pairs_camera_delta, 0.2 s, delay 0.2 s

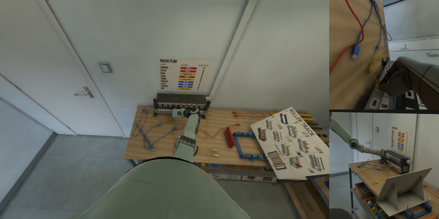R 105 37 1085, -2 -9 100, -100 3 -2, 0, tips 21 50 149, 22 63 151, 8 53 84, -13 49 75. Base. Head 2 51. Camera 945, 0 -63 -77

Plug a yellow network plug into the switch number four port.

position x=-6 y=+13 z=+2 rotation rx=-0.3 ry=+0.4 rz=+0.0 thumb thumb_x=+1 thumb_y=+18 thumb_z=-7 index index_x=+4 index_y=-20 index_z=-8 middle middle_x=+0 middle_y=+0 middle_z=-1 ring ring_x=+0 ring_y=+0 ring_z=-1 | base forward=+0 left=+0 turn_left=+0.0
